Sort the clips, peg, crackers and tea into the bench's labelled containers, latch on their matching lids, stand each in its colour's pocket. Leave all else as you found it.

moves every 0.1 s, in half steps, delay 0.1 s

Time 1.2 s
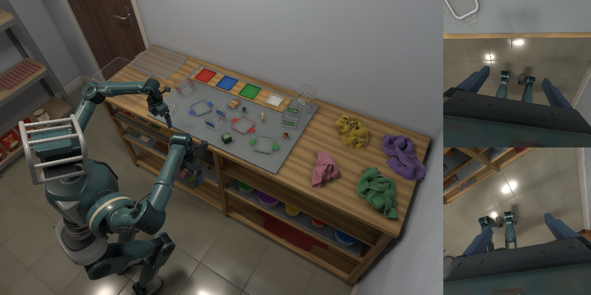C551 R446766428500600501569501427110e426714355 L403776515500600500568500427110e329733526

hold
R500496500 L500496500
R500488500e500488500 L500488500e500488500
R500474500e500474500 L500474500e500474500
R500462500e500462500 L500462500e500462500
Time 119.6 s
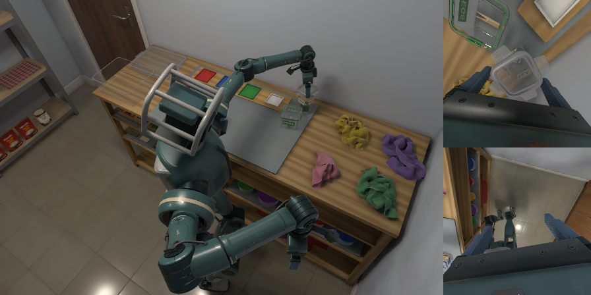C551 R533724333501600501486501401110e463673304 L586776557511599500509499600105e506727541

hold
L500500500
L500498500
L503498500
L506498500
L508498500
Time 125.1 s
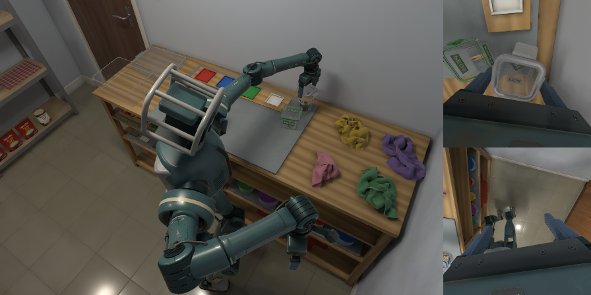C551 R533724333501600501486501401110e463672304 L586781556498600499577502564093e515728535

L501526501503500497490
L503530506505500494500
L507532507507500493500
L509532508507500493500
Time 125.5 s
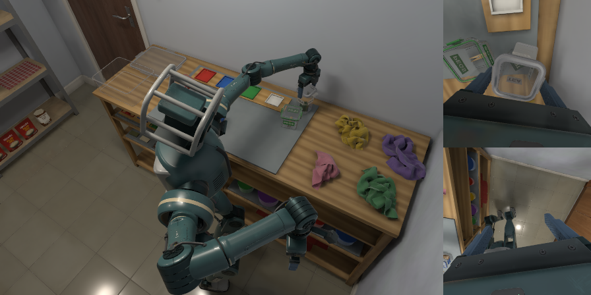C551 R532724332501600501486501401110e463672304 L586781556500600500577500564092e514728536

hold
L505524507501500499500
L502518504499500501500
L503516503
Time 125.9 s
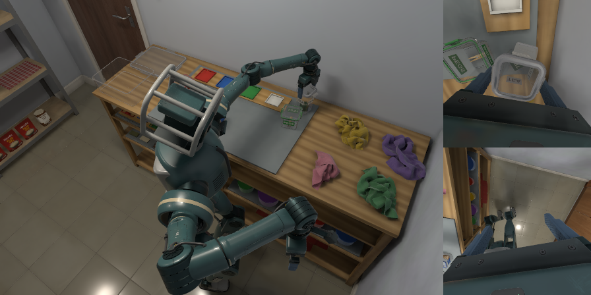C551 R532724332501600501486501401110e463673304 L586781556500600500577500564092e514728536

L501516501
hold
hold
L501516501500500500518
hold
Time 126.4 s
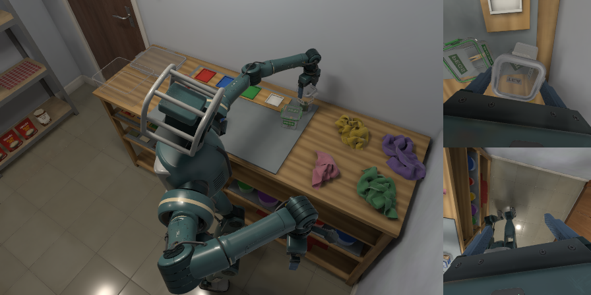C551 R532724333501600501486501401110e463673304 L586781556500600500577500564092e514728536

L501508501
hold
L500492500
L500472500
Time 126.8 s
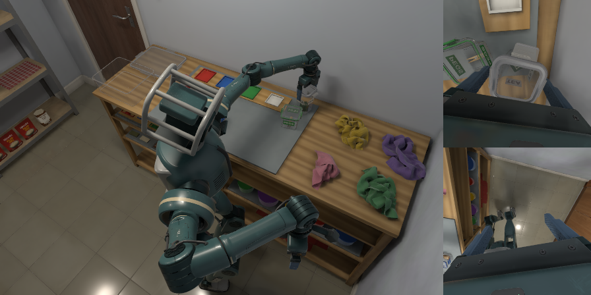C551 R533724333501600501486501401110e463673304 L586783557500600500577500564110e514729536

L500450500
L500450500
L500466500500492500500
L500484500500456500500
